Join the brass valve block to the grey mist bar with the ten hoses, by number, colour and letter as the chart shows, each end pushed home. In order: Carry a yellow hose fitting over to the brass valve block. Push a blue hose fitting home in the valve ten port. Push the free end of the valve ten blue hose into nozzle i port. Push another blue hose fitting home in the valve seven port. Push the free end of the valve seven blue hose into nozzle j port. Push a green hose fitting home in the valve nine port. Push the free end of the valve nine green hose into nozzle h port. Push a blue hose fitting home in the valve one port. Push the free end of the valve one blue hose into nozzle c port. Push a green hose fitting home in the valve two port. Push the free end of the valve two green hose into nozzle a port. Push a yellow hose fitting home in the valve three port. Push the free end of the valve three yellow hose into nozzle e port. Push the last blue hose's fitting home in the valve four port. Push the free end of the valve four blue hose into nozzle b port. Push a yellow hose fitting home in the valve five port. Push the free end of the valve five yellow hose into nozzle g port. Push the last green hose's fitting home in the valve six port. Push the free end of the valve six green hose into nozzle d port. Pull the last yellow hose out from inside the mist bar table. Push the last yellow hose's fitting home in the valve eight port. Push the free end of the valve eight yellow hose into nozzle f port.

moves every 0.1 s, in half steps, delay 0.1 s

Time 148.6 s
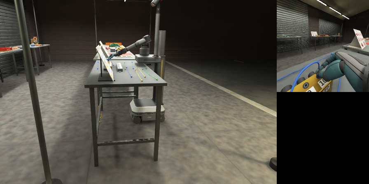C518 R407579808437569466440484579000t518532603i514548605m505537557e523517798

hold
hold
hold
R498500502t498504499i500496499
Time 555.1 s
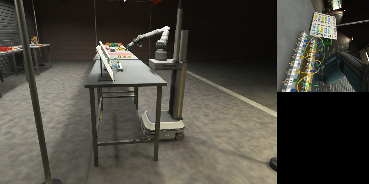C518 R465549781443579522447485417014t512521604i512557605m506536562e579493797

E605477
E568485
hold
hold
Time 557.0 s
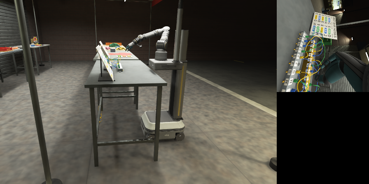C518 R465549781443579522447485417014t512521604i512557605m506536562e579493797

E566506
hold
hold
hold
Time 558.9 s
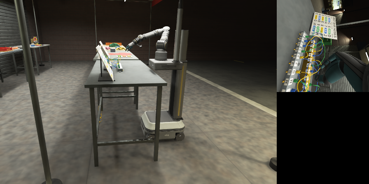C518 R465549781443579522447485417014t512521604i512557605m506536562e579493797

E307497
E304497
E304497
E308497
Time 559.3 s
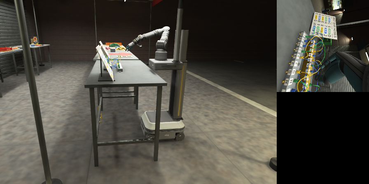C518 R465549781443579522447485417014t512521604i512557605m506536562e579493797

E316497
E326497
E340497
E356498
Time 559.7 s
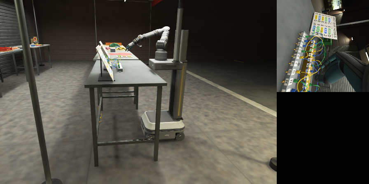C518 R465549781443579522447485417014t512521604i512557605m506536562e579493797

E375498
E396499
E418499
E443499
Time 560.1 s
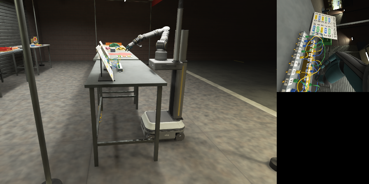C518 R465549781443579522447485417014t512521604i512557605m506536562e579493797

E467499
hold
hold
hold
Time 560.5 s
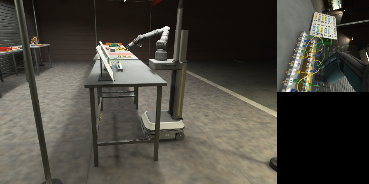C518 R465549781443579522447485417014t512521604i512557605m506536562e579493797

hold
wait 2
B499500500
B493502500
B482506500
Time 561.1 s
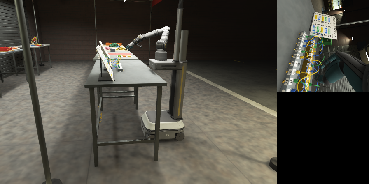C518 R465549781443579522447485417014t512521604i512557605m506536562e579493797

B469510500
B457514500
B447517500
B440519500
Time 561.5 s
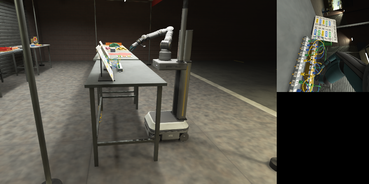C518 R479549779443579522446485417014t512521604i512557605m506536562e590493796

B436520500
B435520500
B436520500
B440519500
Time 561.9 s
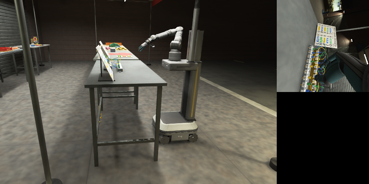C518 R506549775443579522447485417014t512521604i512557605m506536562e616493792

B446517500
B456514500
R496502501 B467510500
B479507500
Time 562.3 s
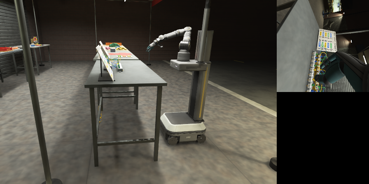C518 R526549772443579522447485417014t512521604i512557605m506536562e639493788

hold
B499505501
B502511503
B502520504
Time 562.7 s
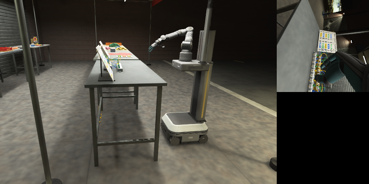C518 R531549771443579522447485417014t512521604i512557605m506536562e644493787

B502528505
B503535507
B503542508
B503548510
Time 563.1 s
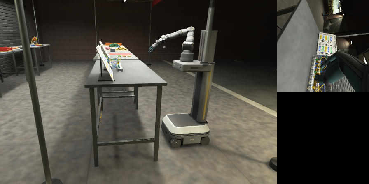C518 R531549757443579521448485416014t512521604i512557605m506536562e645493777

B503555511
B504560512
B504565512
B504569513
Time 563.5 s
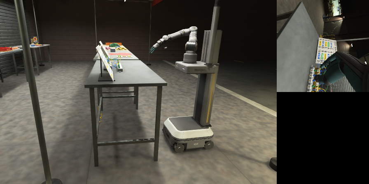C518 R533549731442579519451485414014t512521604i512557605m506536562e646493756

B504572514
B505575515
B505577515
B505578515
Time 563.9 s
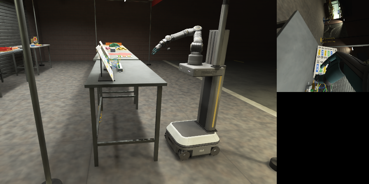C518 R536549702441579517454485413014t512521604i512557605m506536562e648493727

B505578515
B505577515
B504576514
B504574514
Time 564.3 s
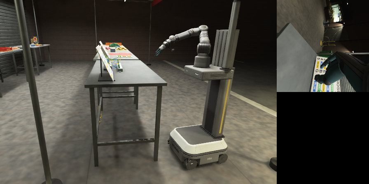C518 R541549666441579515457485411014t512521604i512557605m506536562e652493696

B504571514
B504566513
B504562512
B504557511
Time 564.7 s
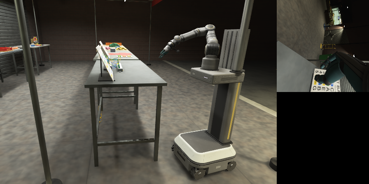C518 R548549630440579513461485409014t512521604i512557605m506536562e657493668

B504551510
B503544508
B502538507
B502531506
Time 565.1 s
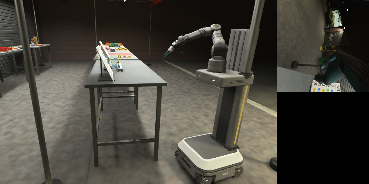C518 R553549608440579511464485408014t512521604i512557605m506536562e661493647

B502523505
B501515503
hold
B502504500
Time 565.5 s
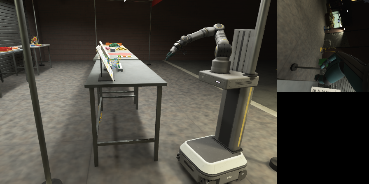C518 R555549598440579510465485408014t512521604i512557605m506536562e663493638

B508506500
B515511500
B521516499
B527522498
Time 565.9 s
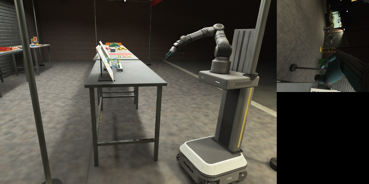C518 R554549595440579510465485408014t512521604i512557605m506536562e662493634

B534527498
B540531499
B544535498
B548539498
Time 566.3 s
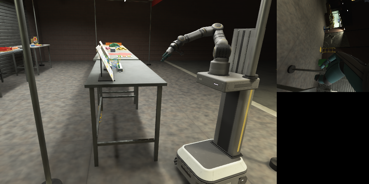C518 R544549579440579510464485408014t512521604i512557605m506536562e653493620

B552542498
B556544498
B558546497
B560547497
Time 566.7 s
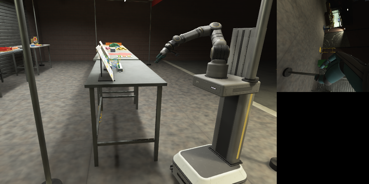C518 R530549557440579511464485408014t512521604i512557605m506536562e640493597

B560547497
B560547497
B559547497
B558546498
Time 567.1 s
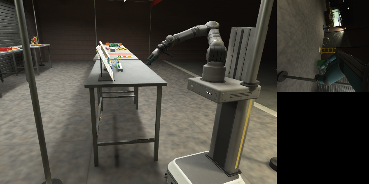C518 R514549531440579511463485408014t512521604i512557605m506536562e625493571

B555543498
B551541498
B547538498
B543534498
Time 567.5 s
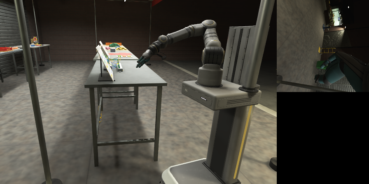C518 R501549511440579512462485409014t512521604i512557605m506536562e610493547

B538529498
B532525498
B526521499
B519516499
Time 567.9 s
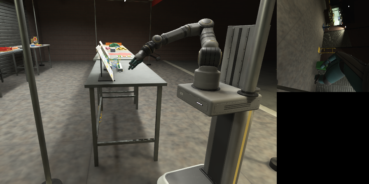C518 R489549493440579512462485409014t512521604i512557605m506536562e600493530

B513510500
hold
B505501499
B509502498
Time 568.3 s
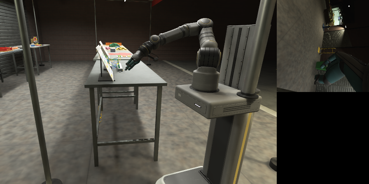C518 R486549488440579512462485409014t512521604i512557605m506536562e596493524

B518503497
B526505496
B534506494
B541507493
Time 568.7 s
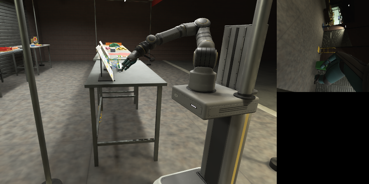C518 R480549486440579512461485409014t512521604i512557605m506536562e590493521

B548508492
B554510491
B560511490
B565511489
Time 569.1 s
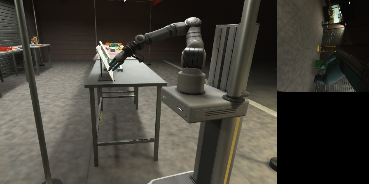C518 R462549479440579514459485410014t512521604i512557605m506536562e575493512

B569511488
B572512488
B575513487
B576513487
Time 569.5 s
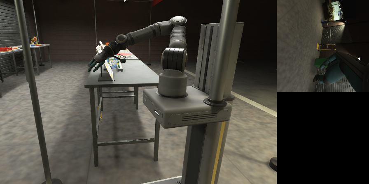C518 R441549471441579516456485411014t512521604i512557605m506536562e552493500

B576513487
B576513488
B575513487
B573513488
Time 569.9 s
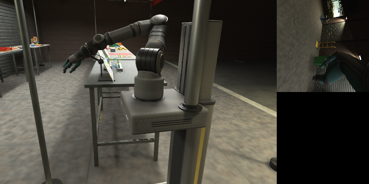C518 R410549461441579518453485413014t512521604i512557605m506536562e525493487

B570512488
B566511489
B561510489
B555510491
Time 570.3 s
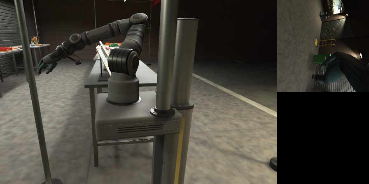C518 R384549454442579520450485415014t512521604i512557605m506536562e501493475

B549509492
B543508493
B536506494
B528505495
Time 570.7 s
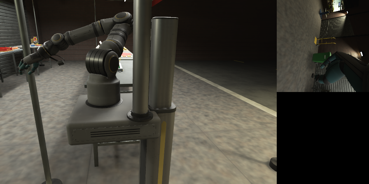C518 R367549449443579521448485416014t512521604i512557605m506536562e482493468

B520504496
B511502498
B505501499
B505501499
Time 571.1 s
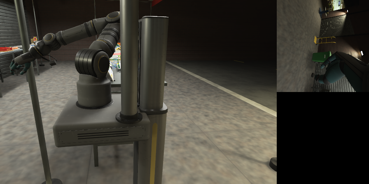C518 R360549447443579522447485416014t512521604i512557605m506536562e474493464

B511502497
B519503496
B527504494
B534506492
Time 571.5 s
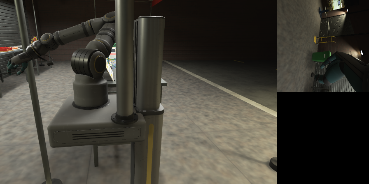C518 R357549447443579522447485417014t512521604i512557605m506536562e471493463

B540507490
B546508489
B552508488
B557509487
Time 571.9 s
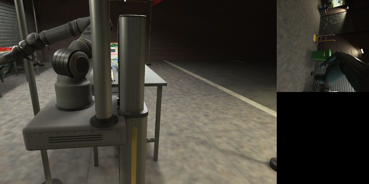C518 R343549445443579524445485418014t512521604i512557605m506536562e457493458

B562510485
B566511484
B570512483
B573512483
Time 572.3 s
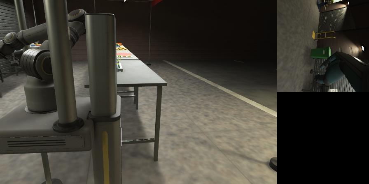C518 R318549442445579526441485421014t512521604i512557605m506536562e435493451

B575512482
B577512482
B578512481
B578513481
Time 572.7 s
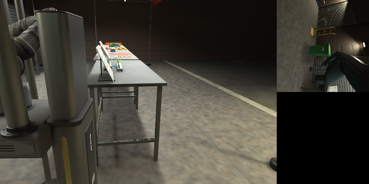C518 R290549440446579529437485424014t512521604i512557605m506536562e408493443

B577513482
B575512482
B573511483
B570511483
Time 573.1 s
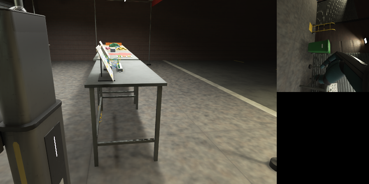C518 R265549439447579531434485427014t512521604i512557605m506536562e380493436

B567511484
B563511485
B559510486
B554509487
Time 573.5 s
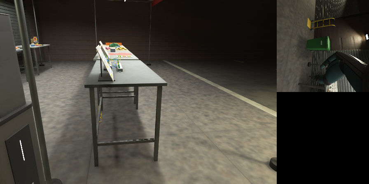C518 R237549440449579534430485430014t512521604i512557605m506536562e355493432

B548507488
B541507490
B534506492
B528505494
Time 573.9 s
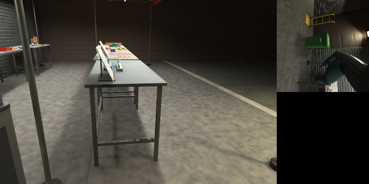C518 R220549442450579536428485433014t512521604i512557605m506536562e336493429

B521503495
B513502497
B506501498
hold
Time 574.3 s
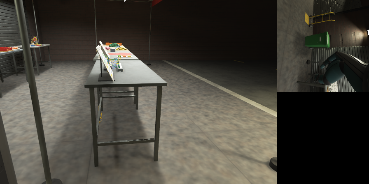C518 R213549442451579536427485433014t512521604i512557605m506536562e328493428

hold
hold
hold
E506501
E526503
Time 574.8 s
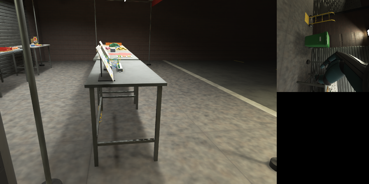C518 R213549442451579536427485434014t512521604i512557605m506536562e327493428

E557506
E592509
E623511
E642513
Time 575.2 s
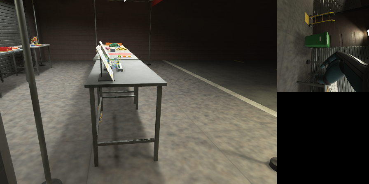C518 R213549442451579536427485434014t512521604i512557605m506536562e327493428

E648514
E640513
E618511
E584508
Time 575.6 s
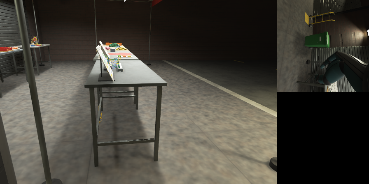C518 R213549442451579536427485434014t512521604i512557605m506536562e327493428

hold
hold
hold
hold
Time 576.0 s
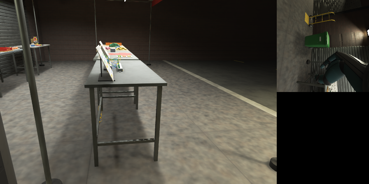C518 R213549442451579536427485434014t512521604i512557605m506536562e327493428

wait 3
B502500498
B507500493
B516501485
B526501476
